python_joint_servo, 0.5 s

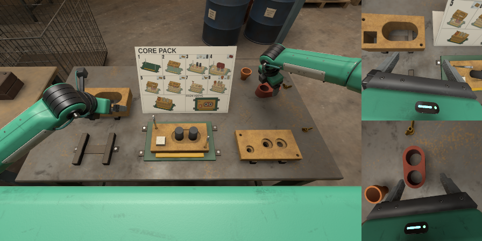R joints 82 44 -105 75 -115 75 110, 704 -431 80, 14 -37 -92, -94 -33 -1, 89. L joints 21 55 -31 134 -142 83 43, 508 270 174, 56 -10 -82, -17 -99 0, 110. Torso joints 743. Base. Head 0 57. Camera 125 0 670, 54 0 -84, 0 -100 0
right.servo_j([1.436, 0.775, -1.834, 1.313, -1.999, 1.301, 1.925])
right.gripper.move(0.089)
left.servo_j([0.373, 0.964, -0.536, 2.345, -2.473, 1.450, 0.757])
left.gripper.move(0.110)
torso.move(0.743)
base.move(0.000, 0.000, 0.000)
head.move(0.000, 0.995)

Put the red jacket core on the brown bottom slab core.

right.servo_j([1.414, 0.697, -1.810, 1.080, -1.946, 1.315, 1.886])
left.servo_j([0.372, 0.965, -0.536, 2.347, -2.473, 1.449, 0.758])
head.move(0.000, 0.993)
